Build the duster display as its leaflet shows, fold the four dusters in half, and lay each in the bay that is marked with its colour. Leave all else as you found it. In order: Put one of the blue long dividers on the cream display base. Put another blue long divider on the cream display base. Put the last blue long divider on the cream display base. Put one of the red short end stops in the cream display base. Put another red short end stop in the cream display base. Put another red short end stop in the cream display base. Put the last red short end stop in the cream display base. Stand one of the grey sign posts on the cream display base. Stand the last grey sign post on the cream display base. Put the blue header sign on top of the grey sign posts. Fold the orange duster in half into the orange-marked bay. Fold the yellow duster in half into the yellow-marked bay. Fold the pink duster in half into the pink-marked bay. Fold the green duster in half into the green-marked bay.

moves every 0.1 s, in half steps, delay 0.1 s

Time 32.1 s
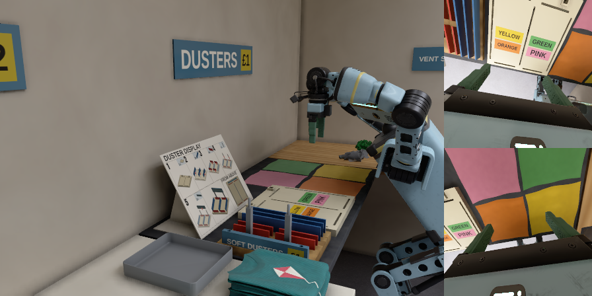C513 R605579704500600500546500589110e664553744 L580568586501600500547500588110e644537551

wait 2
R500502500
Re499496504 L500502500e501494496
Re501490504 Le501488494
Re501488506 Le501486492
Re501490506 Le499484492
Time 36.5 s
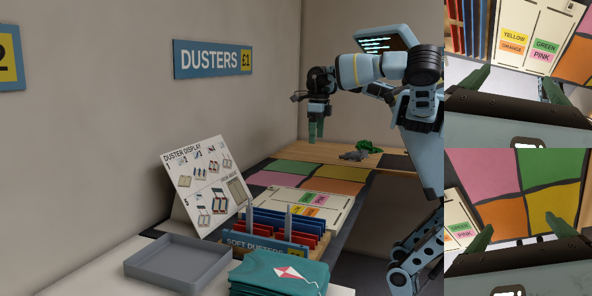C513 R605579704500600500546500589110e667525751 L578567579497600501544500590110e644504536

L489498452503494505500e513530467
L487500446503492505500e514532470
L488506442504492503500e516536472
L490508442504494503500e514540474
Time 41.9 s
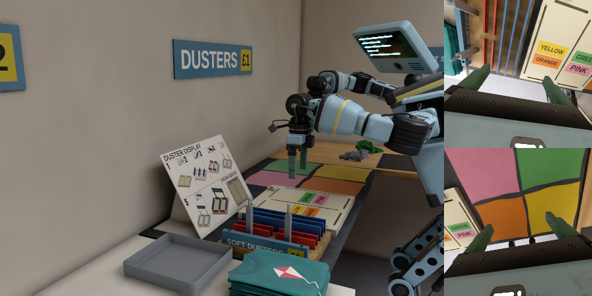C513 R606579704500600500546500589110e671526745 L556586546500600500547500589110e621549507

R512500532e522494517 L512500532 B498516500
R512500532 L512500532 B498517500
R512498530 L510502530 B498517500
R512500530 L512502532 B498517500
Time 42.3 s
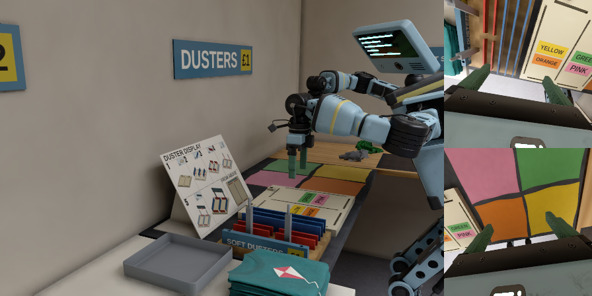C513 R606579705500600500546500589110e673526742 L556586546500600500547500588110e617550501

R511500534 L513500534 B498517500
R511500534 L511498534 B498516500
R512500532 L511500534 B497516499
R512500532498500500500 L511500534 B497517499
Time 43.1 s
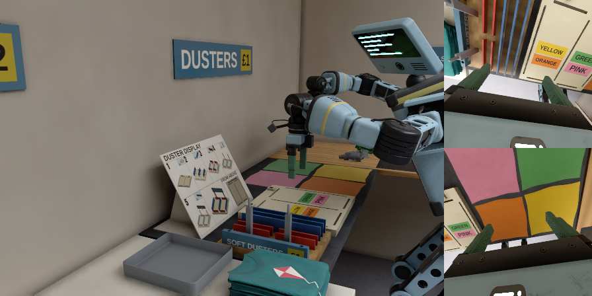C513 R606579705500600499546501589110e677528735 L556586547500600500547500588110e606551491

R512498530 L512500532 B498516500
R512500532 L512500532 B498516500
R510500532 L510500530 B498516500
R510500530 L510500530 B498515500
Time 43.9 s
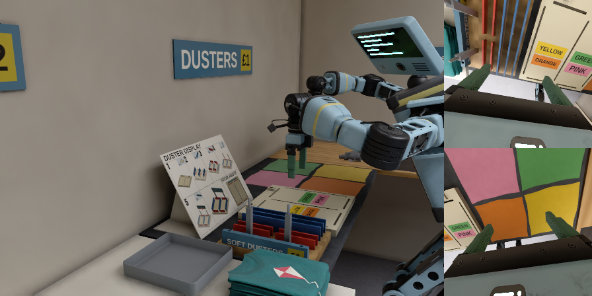C513 R606579705500600499546501589110e680529727 L556587546500600500547500588110e596553484

R510500528 L510498528 B498513500
R509500525 L509500523 B498513499
R507500521 L507500521 B498512499
R507500521 L507500521 B499511500
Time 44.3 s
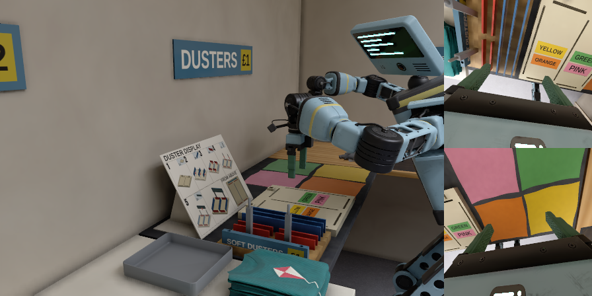C513 R606579705500600499546501589110e681530723 L556586547500600500547500588110e591553481

R507500521 L509500521 B499511500
R507500519 L507500521 B499510500
R508500517 L505500519 B498509500
R506500517 L506500517 B498508500
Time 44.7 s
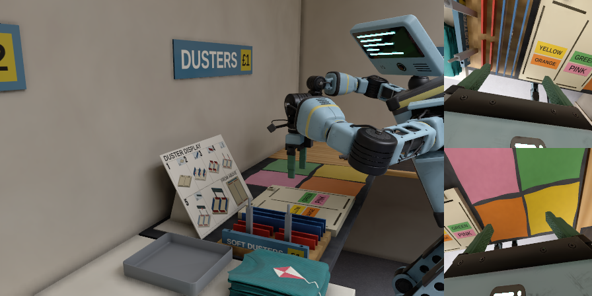C513 R606579706500600499546501589110e682530720 L556586547500600500547500588110e587554480

R506500515 L506500515 B499508500
R504500513 L504500513 B500507500
R503500510 L503500510 B499506500
R503500510 L505500511 B499505500
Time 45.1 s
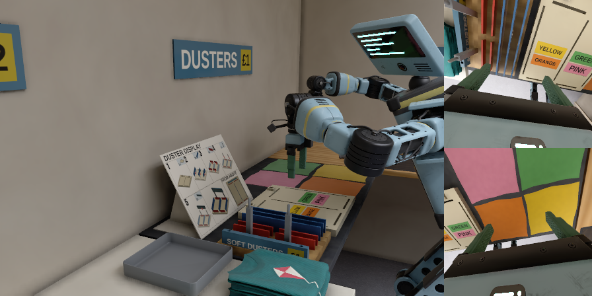C513 R606579706500600499546500589110e682531718 L556586547500600500547500588110e584554479

R505500509 L507498509 B499505500
R503500506 L503500506 B500504500
R501500506 L501502506
B500502500
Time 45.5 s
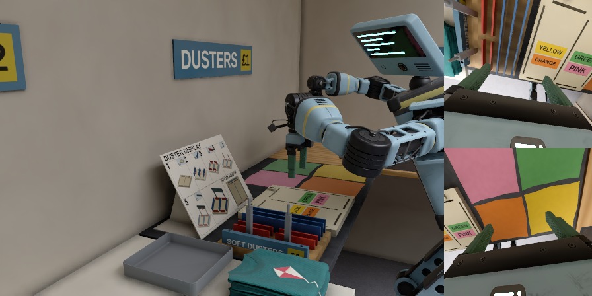C513 R606579706500600499546500589110e682531716 L556586547500600500547500588110e583555478

hold
R502500500
hold
hold
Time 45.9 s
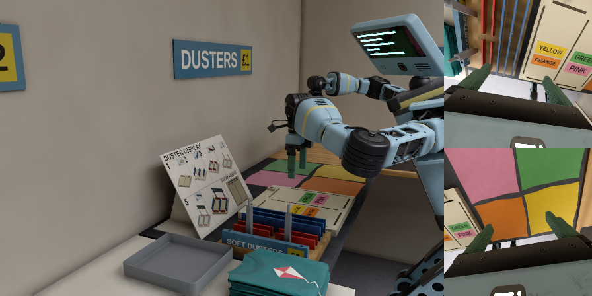C513 R607579706500600499546500589110e682531716 L556586547500600500547500588110e583555478

hold
hold
L498504500500500500460
L496510501500500500460
L494522503500500500460
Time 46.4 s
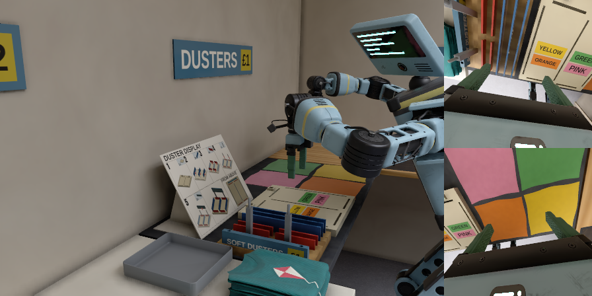C513 R607579706500600499546500589110e682531716 L556587547500600500547500588100e583555478

L490530503500500500460
L488538502500500500460
L486542502500500500460
L483544504500500502460
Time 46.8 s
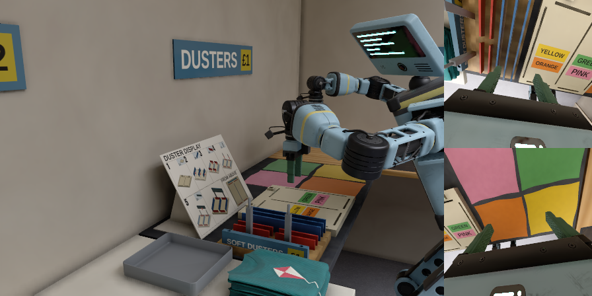C513 R606579706500600499546500589110e682531716 L554594548500600500547500588053e583557478

L485544504
L487544504
L488544502
L490544503
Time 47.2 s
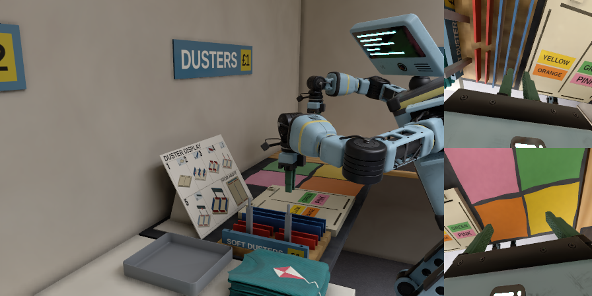C513 R606579706500600499546500589110e682531716 L550604548500600500547500588020e583561479

L492546501
L496546501
L498546500
L498546500
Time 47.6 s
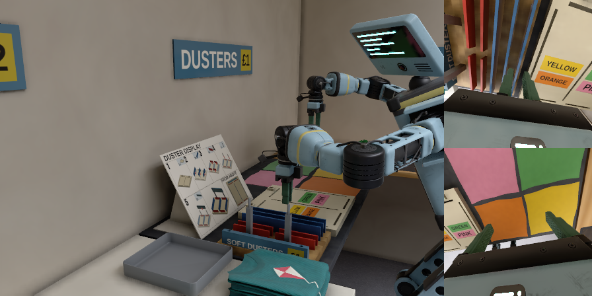C513 R606579706500600499546500589110e682531716 L549614549500600500547500588020e583564479

L498544500
L500540500
L500536500
L500526500e500500500
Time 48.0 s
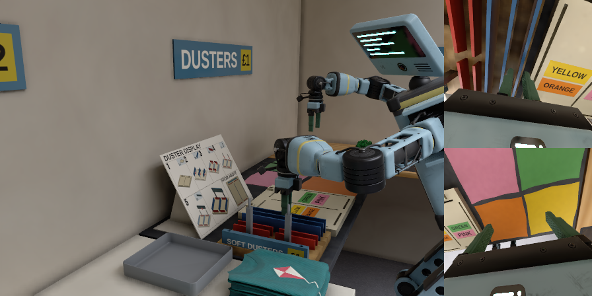C513 R606579706500600499546500589110e682531716 L549623549500600500547500588020e583567480

L500514500
L500504500
hold
hold
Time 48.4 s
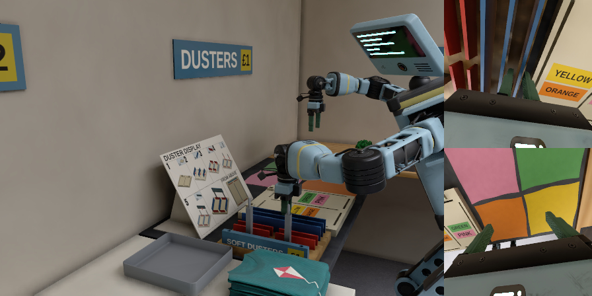C513 R606579706500600499546500589110e682531716 L549626549500600500547500588020e583566480

hold
L500500502500502500500
L499500504500502500480
hold
hold
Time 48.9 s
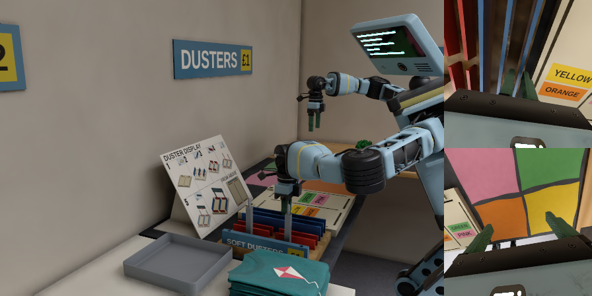C513 R606579706500600499546500589110e682531716 L549626549500600500548500588005e583567480

hold
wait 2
L500494500
L500486500
L500472500
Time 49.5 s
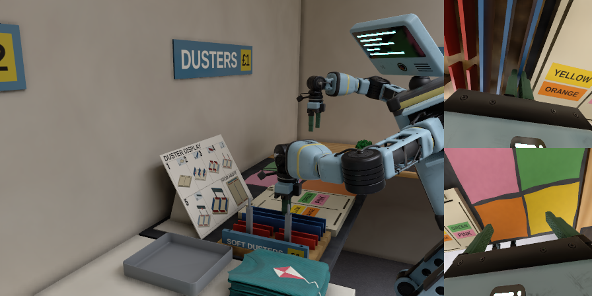C513 R606579706500600499546500589110e682531716 L549625549500600500548500588005e583566480

L500460502
L503446506
L508440517
L520454541
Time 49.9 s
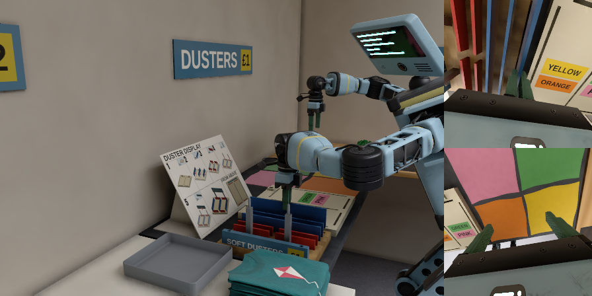C513 R606579706500600499546500589110e682531716 L549614551499600500547500588005e582564481

L532476563
L536488576
L538496578e470510558
L540500578502500498500e474510557
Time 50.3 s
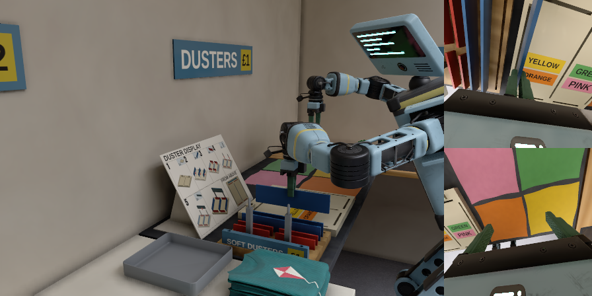C513 R606579706500600499546500589110e682531716 L557611566499600500547500588005e576566492

L540500576e475510561
L540500576
L540500576
L538500578
